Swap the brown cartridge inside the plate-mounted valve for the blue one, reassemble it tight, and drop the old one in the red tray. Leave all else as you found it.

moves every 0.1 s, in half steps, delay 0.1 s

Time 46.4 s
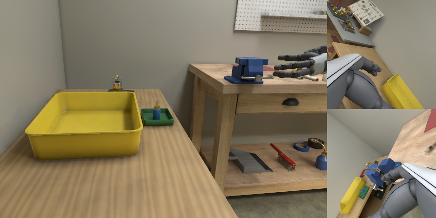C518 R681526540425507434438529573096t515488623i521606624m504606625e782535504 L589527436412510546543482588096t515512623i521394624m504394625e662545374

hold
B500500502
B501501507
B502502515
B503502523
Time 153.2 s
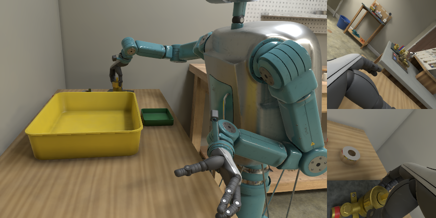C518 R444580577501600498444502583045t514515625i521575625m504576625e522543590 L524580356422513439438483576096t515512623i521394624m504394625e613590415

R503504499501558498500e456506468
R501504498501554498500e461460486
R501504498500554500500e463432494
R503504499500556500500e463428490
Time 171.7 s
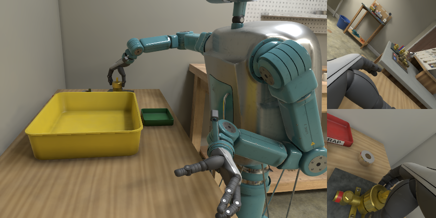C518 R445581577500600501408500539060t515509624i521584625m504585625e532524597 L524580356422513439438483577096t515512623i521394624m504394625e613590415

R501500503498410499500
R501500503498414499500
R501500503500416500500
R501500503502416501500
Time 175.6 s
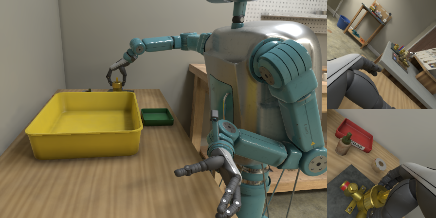C518 R445581577500600500404500528045t515517624i522577625m504578625e535525598 L524580356422513439438483576096t515512623i521394624m504394625e613590415

R499502502500608500500e431478478
R498502503500612500500
R498500503502614501500t503521495e406468454
R498502503502614501500
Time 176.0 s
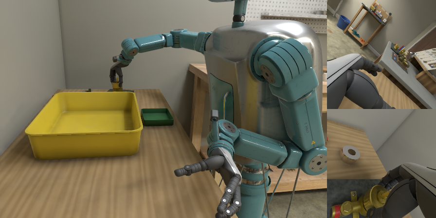C518 R444581577500600500453500588045t515516624i522576625m504577625e519520591 L524580356422513439438483576096t515512623i521394624m504394625e613590415

R498500503500614500500
R501500503500614500500
R501500503500614500500e426498434
R499500502500616500500
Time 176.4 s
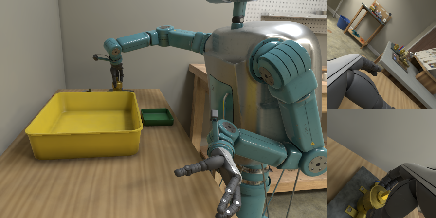C518 R444581578500600500523500597045t515515624i522575625m504576625e506518582 L524580356422513439438483576096t515512623i521394624m504394625e613590415

R499500502500614500500t504523496i499487498m500494499
R501500503500614500500
R499500502499592502500e463516444
R499500502501550503500
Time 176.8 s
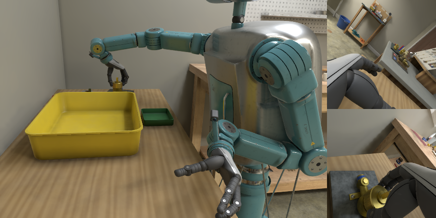C518 R444581578501600500587499549045t515516624i522576626m504577625e493522568 L524580356422513439438483576096t515512623i521394624m504394625e613590415

R499500502
hold
hold
R499500502499498502500t502513498i499492499m500496499
R499500502500494500500t500501500i500499500m500499500
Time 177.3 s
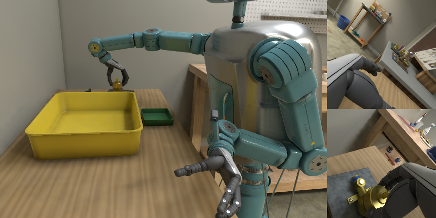C518 R445581578500600501593500537045t515516624i522576626m504577625e491522564 L524580356422513439438483576096t515512623i521394624m504394625e613590415

R499502502500488500500t500499500i500501500m500501500
R499502502500480500500t500499500i500502500m500502500
R499500502499460502500t500499500i500502500m500503500
R498500499498438499500t500498500i500502500m500503500
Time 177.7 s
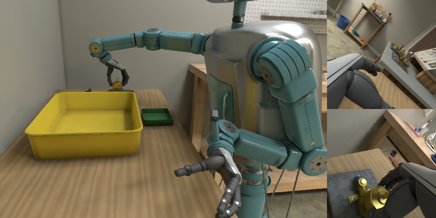C518 R444581578500600501588500548050t516514624i521578626m503579625e492522565 L524580356422513439438483576096t515512623i521394624m504394625e613590415

R499500497498414499500t500494500i500506500m500505500
R499500497500400500500e547478556
R500500500500392500500t500497500
R501500498500390500500m501501500
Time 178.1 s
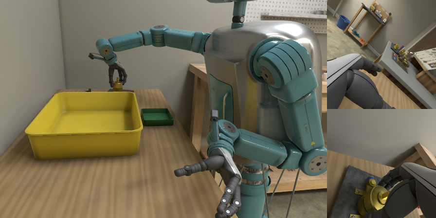C518 R444581578500600500541500591060t516509624i521584626m503584625e499518575 L524580356422513439438483576096t515512623i521394624m504394625e613590415

R501502496500392500500
R501500496500392500500
R502500497498390499500
R501500498498390499500
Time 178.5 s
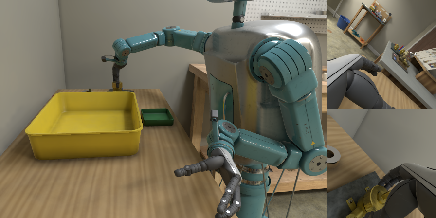C518 R444581577500600501463499593061t515509624i521584626m504584625e514519588 L524580356422513439438483576096t515512623i521394624m504394625e613590415

R503500499500392500500t500501500
R503500499500392500500
R502500501500398500500
R502502501498406499500
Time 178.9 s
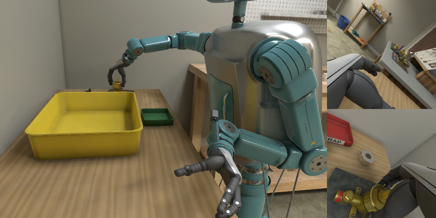C518 R445581577500600501408500539060t515509624i521584626m504584625e532523597 L524580356422513439438483577096t515512623i521394624m504394625e613590415

R502502501498410499500
R501500503498414499500
R501500503500416500500
R499500502500416500500
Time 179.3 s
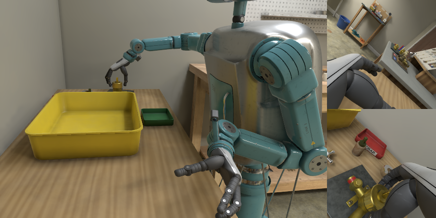C518 R445582577501600500403501476060t515509624i521584626m504584625e538525599 L524580356422513439438483576096t515512623i521394624m504394625e613590415

R500498500500414500500
R502500501500410500500
R502500501500400500500e419482470
R500500500499392502500
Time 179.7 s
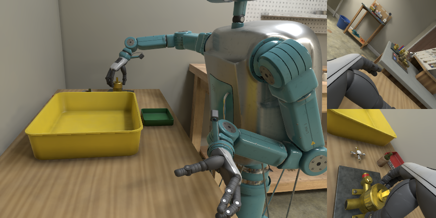C518 R445582578501600501437501423060t516509624i521584626m504584625e530523596 L524580356422513439438483576096t515512623i521394624m504394625e613590415

R497494501499390502500
R499500497500410500500
R499500497500452500500
R501502498501484498500
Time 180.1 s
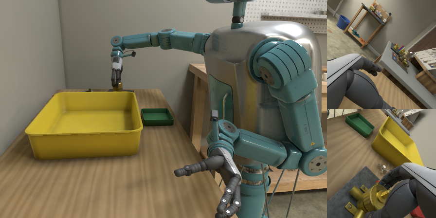C518 R445581577499600500500500400060t516509624i521584626m504584625e509522585 L524580356422513439438483576096t515512623i521394624m504394625e613590415

R502500501
hold
hold
Rt500505500i500496500m500495500
hold
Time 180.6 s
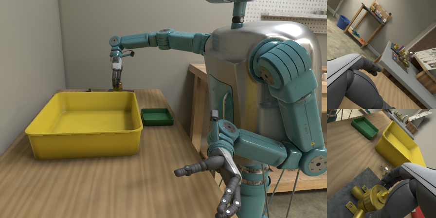C518 R445581577500600500503500400060t516509624i521584626m504584625e507522583 L524580356422513439438483576096t515512623i521394624m504394625e613590415

Rt500505500i500496500m500495500
Rt500504500i500495500m500495500
Rt499504500i500495500m500498500
Rt499504500i500495500m499500500
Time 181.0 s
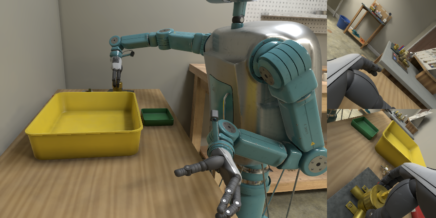C518 R445581577500600500503500400050t516515624i521580626m504579626e507522583 L524580356422513439438483576096t515512623i521394624m504394625e613590415

Rt500506499i500496499m500497499
Rt501513498i499491498m500494498
Rt501521496i499486497m500491498
Rt501520496
R500500500500510500500t501521496i499485498m500491498
R500500500500532500500
R499500502500560500500
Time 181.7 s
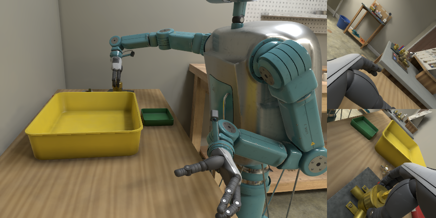C518 R445581577500600500501500400045t515517624i521577625m504578625e508522583 L524580356422513439438483576096t515512623i521394624m504394625e613590415

R499500502500590500500
R499502502500604500500
R499502502499602502500
R499502502501594503500
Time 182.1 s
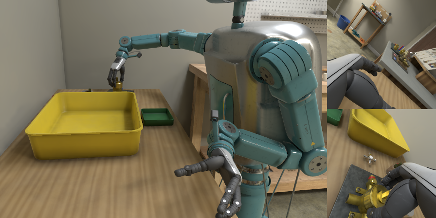C518 R445581577501600501446501416045t515517624i521577626m504578625e524523594 L524580356422513439438483576096t515512623i521394624m504394625e613590415

R499502502501588503500
R499502502499584502500
R499502502500584500500
R499502502500584500500
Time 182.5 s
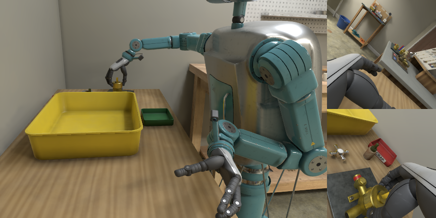C518 R445581577500600500406500465045t516517624i521577626m504578625e537525598 L524580356422513439438483576096t515512623i521394624m504394625e613590415

R499502502500584500500
R499500502499590502500
R498500503500600500500
R498502503500608500500e432478476 Le501500498
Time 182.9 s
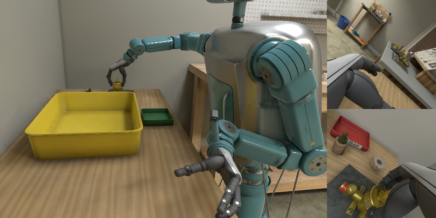C518 R445581577500600500404500526045t516517624i521577626m504578625e536525598 L524580356422513439438483576096t515512623i521394624m504394625e613590415

R498500503502612501500
R498500503502614501500
R499502504500614500500e409474446
R499500504500614500500
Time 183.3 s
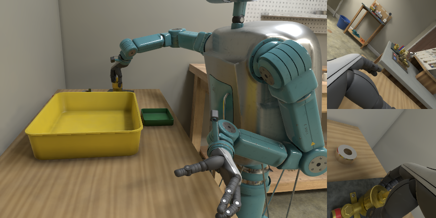C518 R444581577500600500452500587045t516516624i521576626m504577625e519520591 L524580356422513439438483576096t515512623i521394624m504394625e613590415

R501500503500614500500
R501500503500614500500
R501500503501614498500
R501500503501614498500e439516433
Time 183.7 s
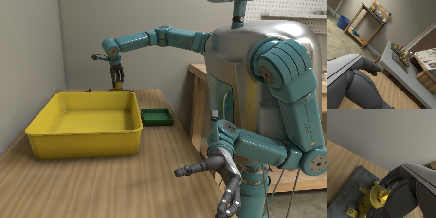C518 R444581578499600499532501595045t515516624i521576626m504577625e503519579 L524580356422513439438483576096t515512623i521394624m504394625e613590415

R502500501502612501500
R502500501502596501500
R500500500500554500500e477508463
hold
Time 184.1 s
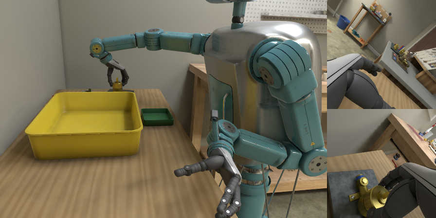C518 R444582578500600500590500544045t515516624i521576626m504577625e492523566 L524580356422513439438483576096t515512623i521394624m504394625e613590415

hold
hold
R499500502502496501500t501513498i500492499m501496499
R499500502500494500500t500502500i500499500m500499500
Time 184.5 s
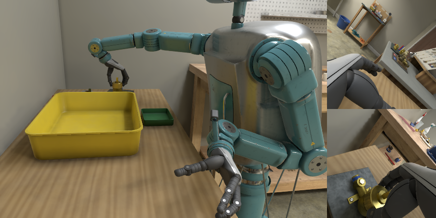C518 R444582578500600500593500537045t515516624i521576626m504577625e491523564 L524580356422513439438483576096t515512623i521394624m504394625e613590415

R500500500500488500500t500499500i500501500m500501500
R500500500500480500500t500498500i500501500m500501500
R499500502500460500500t499498500i500501500m500502500
R499500502500438500500t499498500i500502500m500502500
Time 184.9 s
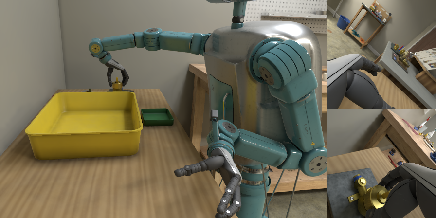C518 R444581578500600500589500545049t516514624i521578626m504578625e492522566 L524580356422513439438483576096t515512623i521394624m504394625e613590415

R498500499500414500500t499494500i500507500m500506500
R498500499500398500500t500496500i500506500e547478556
R500500500500392500500m500503500
R501500498500392500500
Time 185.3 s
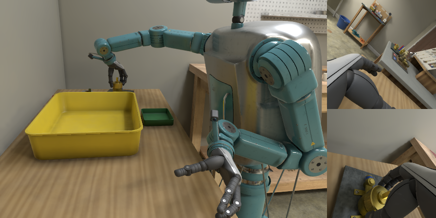C518 R444582578500600500550500587059t515509625i521584626m504583625e499518575 L524580356422513439438483576096t515512623i521394624m504394625e613590415

R502500497500392500500
R501500496500392500500
R501500496498390499500i500499500e585512557
R501500498498390499500
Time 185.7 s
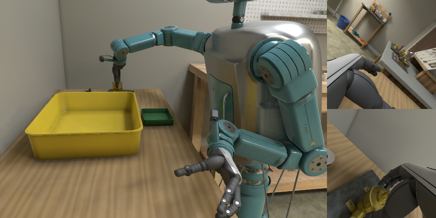C518 R444582577500600501473499596060t515509625i521585626m504584625e514519588 L524580356422513439438483576096t515512623i521394624m504394625e613590415

R503502499500392500500
R503500499500392500500
R503500499500398500500
R502500501498406499500
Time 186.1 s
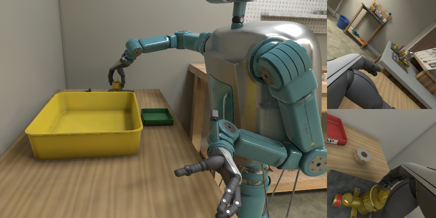C518 R445582577500600501412500547060t515509625i521584626m504584625e532524597 L524580356422513439438483577096t515512623i521394624m504394625e613590415

R501502503498412499500
R501500503500416500500
R501500503500418500500
R501500503500416500500
